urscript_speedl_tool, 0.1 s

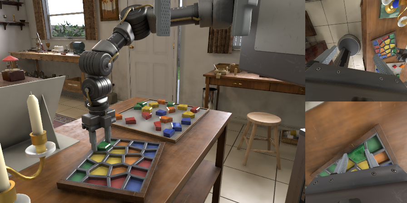R -185 368 686, 0 100 0, 61 0 79, 50. L 54 -12 285, 0 100 0, -64 0 77, 110. Base. Camera 406, 0 29 96, 100 0 0

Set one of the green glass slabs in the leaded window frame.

speedl(in_tool([0.000, 0.000, 0.000, 0.00, 0.00, 0.00]), a=5) # right
rq_move(103) # right
speedl(in_tool([0.000, 0.000, 0.000, 0.00, 0.00, 0.00]), a=5) # left
rq_move(0) # left
set_base([0.000, 0.000, 0.00])
